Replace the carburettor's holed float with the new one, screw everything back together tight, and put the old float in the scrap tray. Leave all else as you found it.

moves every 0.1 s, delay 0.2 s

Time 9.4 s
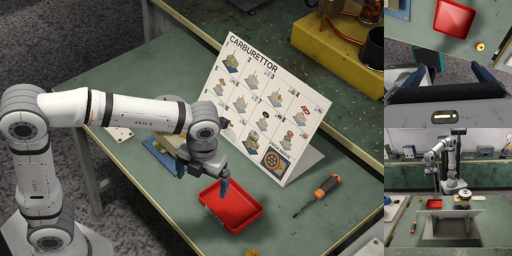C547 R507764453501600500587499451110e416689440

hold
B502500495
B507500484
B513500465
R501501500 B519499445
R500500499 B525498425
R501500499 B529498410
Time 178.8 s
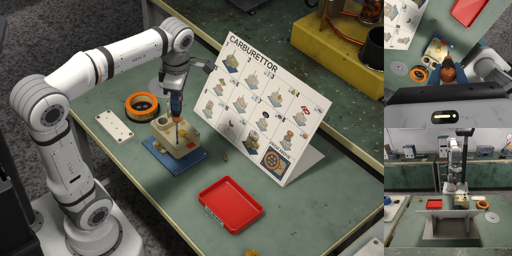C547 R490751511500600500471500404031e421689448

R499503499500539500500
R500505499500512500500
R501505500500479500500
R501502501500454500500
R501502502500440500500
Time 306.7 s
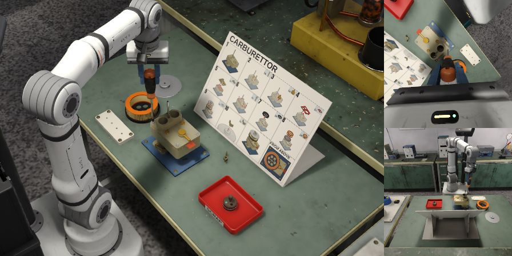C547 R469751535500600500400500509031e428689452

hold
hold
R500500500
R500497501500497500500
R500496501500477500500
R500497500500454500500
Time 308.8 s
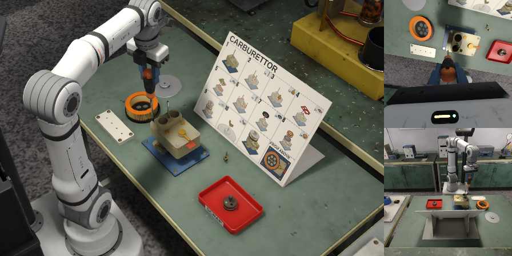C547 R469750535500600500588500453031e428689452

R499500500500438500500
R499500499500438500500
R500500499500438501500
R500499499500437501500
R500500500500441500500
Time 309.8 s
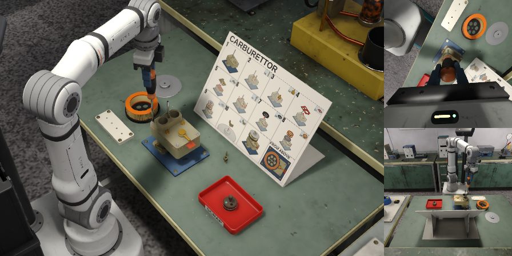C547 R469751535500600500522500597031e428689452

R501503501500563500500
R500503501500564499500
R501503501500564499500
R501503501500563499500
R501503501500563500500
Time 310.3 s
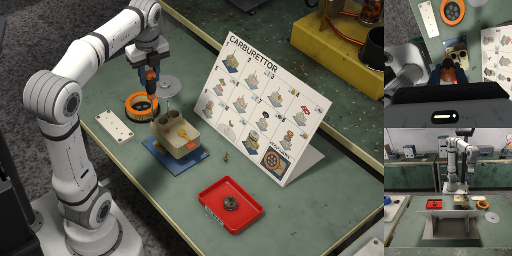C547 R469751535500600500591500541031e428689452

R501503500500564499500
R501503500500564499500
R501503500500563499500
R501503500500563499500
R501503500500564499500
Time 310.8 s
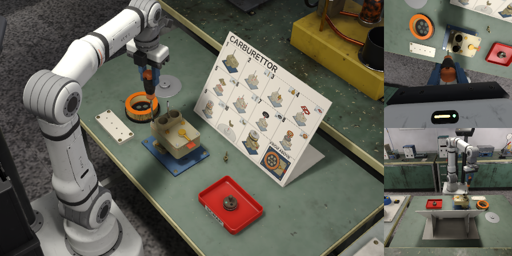C547 R469751535500600500579500439031e428689452

R501503499500564499500
R501503499500564499500
R500503499500563499500
R500503500500563499500
R500503500500563499500
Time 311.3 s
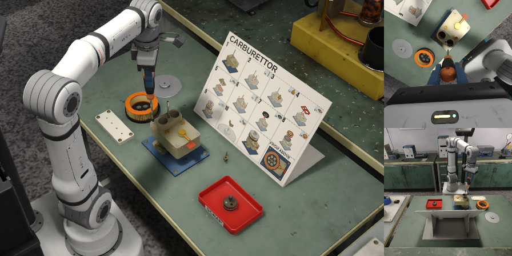C547 R470751535500600500483500401031e428689452

R500503500500564499500
R500503500500564499500
R500503500500564499500
R500503500500559500500
R500503500500539500500
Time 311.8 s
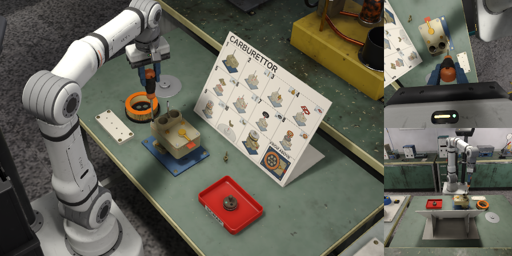C547 R469751535500600500405500468031e428689452

R500503500500517500500
hold
hold
hold
R500499500
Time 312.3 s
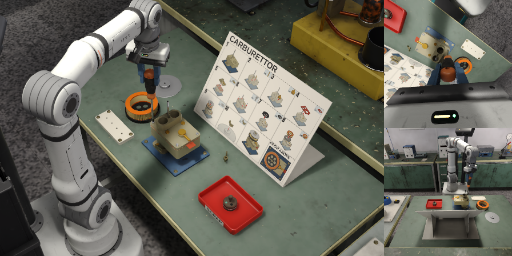C547 R469751534500600500403500523031e427689452

R500497500500497500500
R500496500500477500500
R500497500500454500500
R501499501500441500500
R501500501500438501500
R501500501500438501500
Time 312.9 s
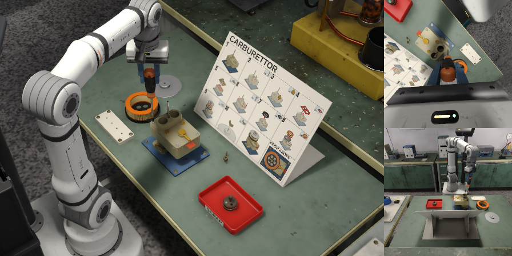C547 R469750534500600500400500493031e427689452

R500499500500438501500
R500499500500438500500
R500500500500437500500
R500500501500437501500
R500500501500438501500
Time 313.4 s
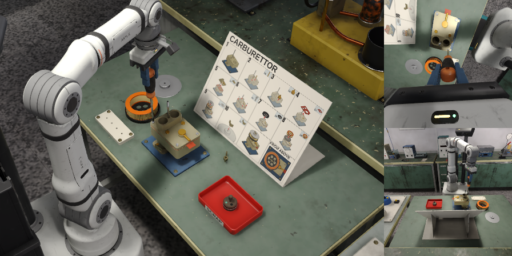C547 R470750535500600500458500409031e428689452

R500499501500438501500
R499500500500438500500
R499500500500437501500
R499500500500437501500
R500499500500438501500
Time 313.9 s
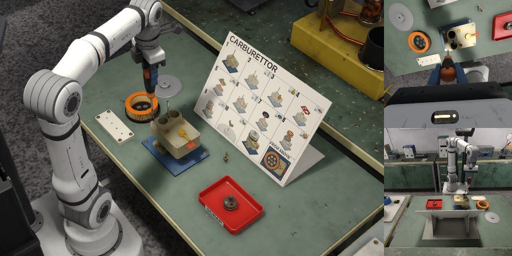C547 R470750535500600500560500420031e428689452

R499499500500438500500
R499499500501438500500
R499500500500437500500
R500500499500438501500
R500500499500438501500
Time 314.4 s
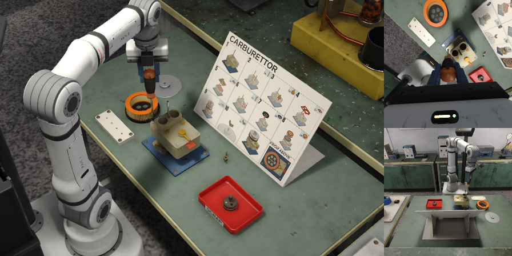C547 R469750535500600500599500515031e428689452

R500499499500438501500
R499500499500441500500
R499503500500461500500
R500506500501488500500
R501505500501521500500
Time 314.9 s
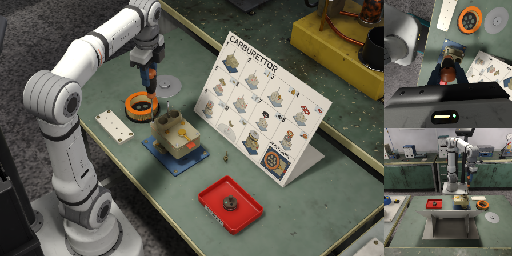C547 R469750535500600500535500594031e428689452

R500503501500546500500
R500503501500560500500
R500503501500563500500
R501503501500563500500
R501503501500563500500
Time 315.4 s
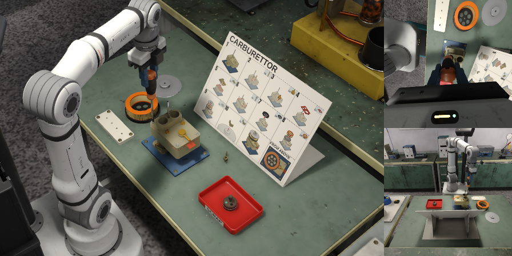C547 R469751535500600500566500575031e428689452

R501503501500564500500
R501503500500564499500
R501503501500564499500
R501503501500563499500
R501503500500563499500
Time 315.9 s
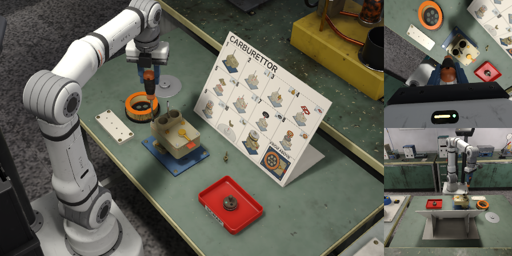C547 R469751535500600500597500477031e428689452

R501503500500563499500
R501503500500564499500
R501503500500564499500
R501503499500564499500
R501503499500563499500
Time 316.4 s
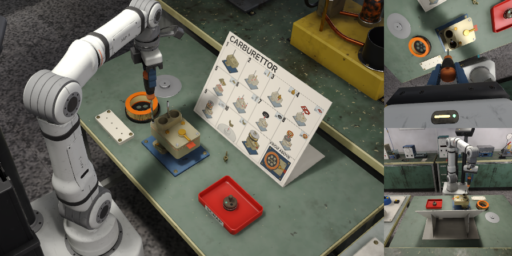C547 R469751535500600500526500403031e428689452

R500503499500563499500
R500503500500563499500
R500503500500564499500
R500503500500564499500
R500503500500564499500
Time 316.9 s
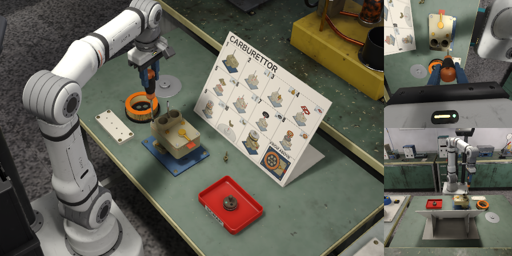C547 R469751535500600500427500431031e428689452

R500503500500559499500
R500503500500539500500
R500503500500517500500
hold
hold
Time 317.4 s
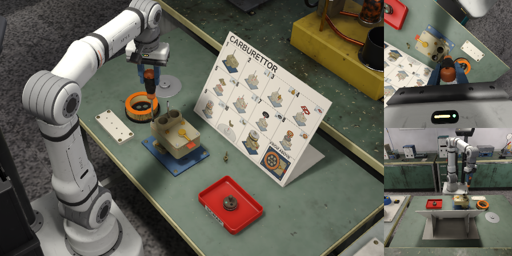C547 R469751535500600500402500521031e428689452

hold
R500499500
R500497500500497500500
R500496500500477500500
R501497500500454500500
R501499501500441500500
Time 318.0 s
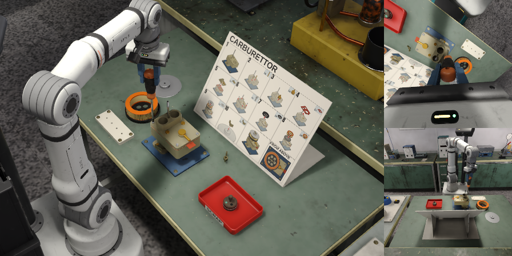C547 R469751535500600500403500522031e427689452

R501500501500438501500
R500500501500438501500
R500499500500438501500
R500499500500438500500
R500500500500437500500
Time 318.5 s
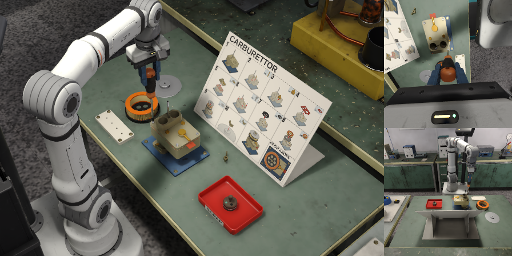C547 R470751535500600500424500435031e428689452

R500500501500437501500
R500500501500438501500
R500499501500438501500
R499500500500438500500
R499500500500437500500
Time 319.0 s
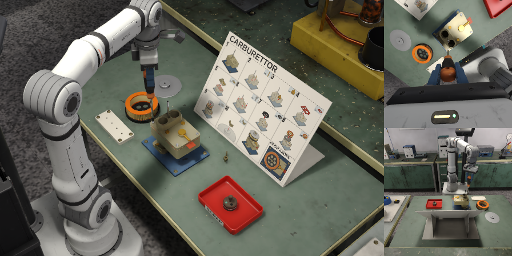C547 R470751535500600500521500402031e428689452

R499500500500437501500
R500499500500438501500
R500499500500438501500
R499499500500438500500
R499500500500437500500
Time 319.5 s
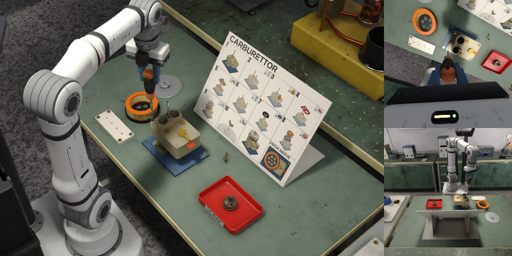C547 R469751535500600500596500473031e428689452

R499500500500437500500
R500500499500438501500
R500499499500438501500
R500500499501442501500
R500503499501461500500
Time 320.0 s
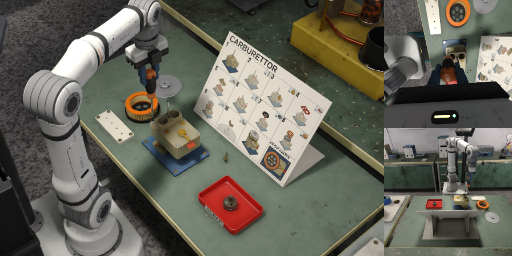C547 R469751535500600500569500572031e428689452

R500506499500488500500
R500505500500521500500
R500503501500546500500
R500503501500559500500
R500503501500563500500
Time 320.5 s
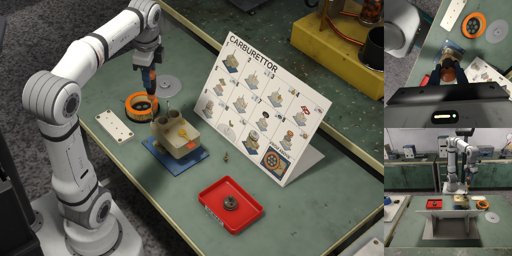C547 R469751535500600500532500595031e428689452

R501503501500564500500
R501503501500564500500
R501503501500563500500
R501503501500563499500
R501503501500563499500
